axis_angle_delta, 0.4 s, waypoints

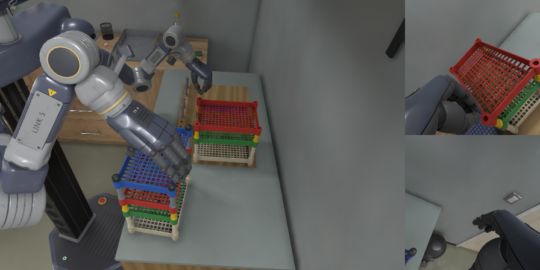R 560 -209 525, 0 0 -100, 100 0 0, 96, tips 15 -12 123, 21 106 124, 4 106 125, -13 107 122, -28 104 102. L 473 371 270, 1 0 -100, -100 1 -1, 0, tips 14 -42 124, 22 -51 125, 4 -51 125, -12 -51 121, -28 -53 109. Base. Camera 733 -520 945, -19 68 -71, 95 30 4

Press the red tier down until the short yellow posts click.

right position: 0.1 0.0 -0.1; rotation: 0.02 0.99 -0.11 0.1
left position: -0.6 -0.2 -3.2; rotation: -0.28 0.89 -0.36 0.6; thumb: 0.2 -0.4 -0.1; index: 0.0 0.2 -0.1; middle: 0.0 0.1 -0.1; ring: 0.0 0.0 0.0; little: 0.0 0.0 0.0
base: 0.0 0.0 0.0
